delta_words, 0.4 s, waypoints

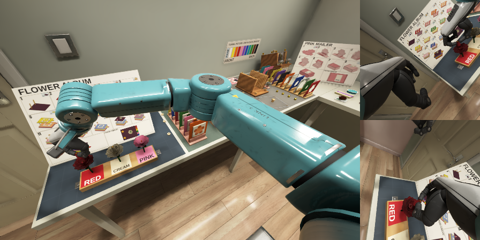R -312 341 237, 0 100 0, -97 0 25, 1, tips 18 34 106, 19 56 108, 6 44 65. L -470 258 98, 0 100 0, 26 0 -97, 24, tips 16 -19 106, 17 -74 108, 6 -43 74. Base. Head -28 40. Camera 459, 0 64 77, 100 0 0

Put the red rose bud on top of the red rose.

R right 1 down 14 near 1 tipaway 2 tipleft 2t501503498i501496498m500500500 L open 1t500500500i500500500m500500500 B500500500
